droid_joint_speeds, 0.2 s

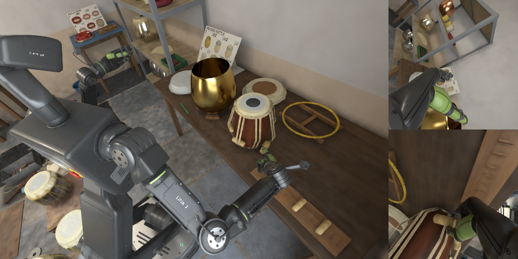R joints -24 44 33 84 89 -61 105, 384 -529 92, 85 51 -13, -4 -19 -98, 11, tips 15 30 124, 15 65 125, 6 45 62, -10 42 56, -22 41 51. L joints 29 28 -8 140 18 -71 126, 491 159 491, 65 -75 11, -76 -63 17, 96, tips 15 12 123, 21 -106 124, 4 -106 125, -13 -107 122, -28 -104 102. Torso joints 421. Base. Camera -114 -544 821, 54 40 -74, 41 -89 -17

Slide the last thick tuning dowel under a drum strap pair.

[0.20, 0.03, -0.16, -0.09, -0.06, 0.07, 0.04, 1.00, 0.000, 0.000, 0.000, 0.000, 0.000, 0.000, 0.000, 0.000, 0.000, 0.000, 0.000, 0.000, 0.000, 0.000, 0.000, 0.00, 0.00, 0.00, 0.00, 0.00, 0.00, 0.00, 0.00, 0.000, 0.000, 0.000, 0.000, 0.000, 0.000, 0.000, 0.000, 0.000, 0.000, 0.000, 0.000, 0.000, 0.000, 0.000, 0.000, 0.000, 0.000, 0.00]
